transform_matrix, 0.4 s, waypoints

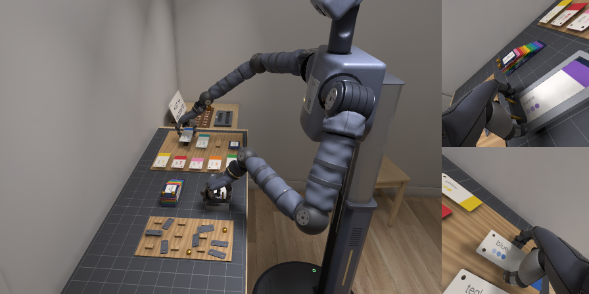R 617 -471 60, 0 0 -100, 100 -4 0, 55, tips 15 12 125, 24 82 126, 6 82 125, -10 41 60, -21 40 55. L 432 72 50, 0 0 -100, -100 5 0, 55, tips 15 -12 125, 24 -82 126, 6 -82 125, -10 -41 60, -22 -40 54. Base. Camera 390 1066 802, 3 -88 -47, -100 -3 0
right matrix: 0.043 0.999 0.003 0.617 0.999 -0.043 -0.001 -0.471 -0.001 0.003 -1.000 0.060; gripper: 0.055; thumb: 0.015 0.012 0.125; index: 0.024 0.082 0.126; middle: 0.006 0.082 0.125; ring: -0.010 0.041 0.060; little: -0.021 0.040 0.055
left matrix: -0.054 -0.999 -0.002 0.432 -0.999 0.054 0.002 0.072 -0.002 0.002 -1.000 0.050; gripper: 0.055; thumb: 0.015 -0.012 0.125; index: 0.024 -0.082 0.126; middle: 0.006 -0.082 0.125; ring: -0.010 -0.041 0.060; little: -0.022 -0.040 0.054
base: 0.000 0.000 0.000

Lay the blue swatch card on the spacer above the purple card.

right matrix: 0.043 0.999 0.003 0.602 0.999 -0.043 -0.001 -0.433 -0.001 0.003 -1.000 0.088; gripper: 0.040; thumb: 0.015 0.017 0.124; index: 0.024 0.080 0.126; middle: 0.006 0.079 0.125
left matrix: -0.055 -0.998 -0.002 0.432 -0.998 0.055 0.002 0.073 -0.002 0.002 -1.000 0.051; gripper: 0.061; thumb: 0.015 -0.008 0.125; index: 0.024 -0.085 0.126; middle: 0.006 -0.085 0.126; ring: -0.010 -0.041 0.061; little: -0.021 -0.040 0.054
